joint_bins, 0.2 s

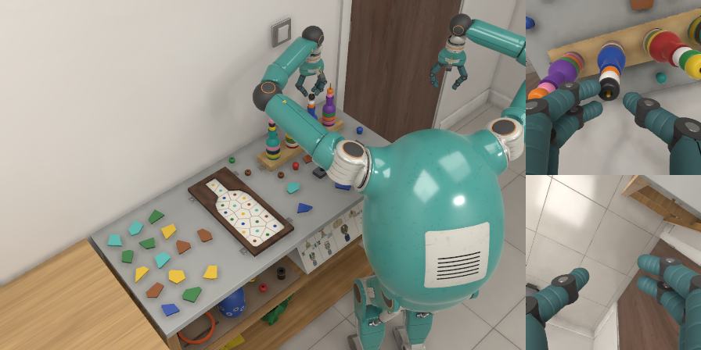R joints 110 77 -64 105 106 -101 -6, 477 -242 253, 0 0 -100, 48 88 1, 45, tips 0 -32 145, 12 30 146, -12 31 146. L joints 113 66 -72 85 -81 96 148, 572 226 227, 6 0 -100, -22 98 -1, 20, tips 0 18 145, 12 -20 146, -12 -18 147. Torso joints 416. Base. Camera -985 605 1434, 69 -8 -71, -16 -99 -4

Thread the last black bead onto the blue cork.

128 128 128 128 128 128 128 92 128 128 128 128 128 128 128 128 128 135 138 132 124 133 140 118 85 128 136 128 128 121 128 128 121 128 128 128 128 128
